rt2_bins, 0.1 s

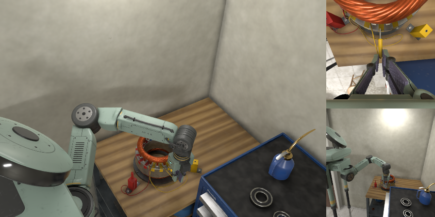R 655 20 914, 1 7 -100, 99 -16 0, 8. Base. Camera 107 -551 1989, 46 58 -67, 81 -59 5

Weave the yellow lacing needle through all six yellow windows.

0 128 128 128 128 128 128 255 128 128 128
